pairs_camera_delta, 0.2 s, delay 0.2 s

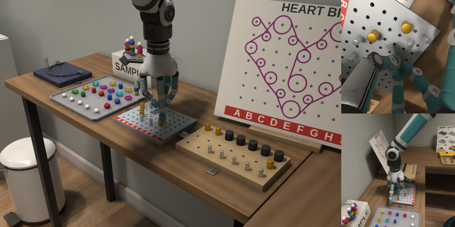R -31 -32 984, 1 88 47, 92 -19 35, 6, tips 0 -10 147, 102 -33 138, 7 9 146, -7 9 147, -107 -35 135. Base. Camera 1280, -1 -88 -47

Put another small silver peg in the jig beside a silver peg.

position x=+0 y=+3 z=+2 grip=-6 thumb thumb_x=+0 thumb_y=+4 thumb_z=-2 index index_x=+0 index_y=+0 index_z=+0 middle middle_x=-1 middle_y=-1 middle_z=-1 ring ring_x=+2 ring_y=-4 ring_z=-2 little little_x=+0 little_y=-1 little_z=+0 | base forward=+0 left=+0 turn_left=+0.0
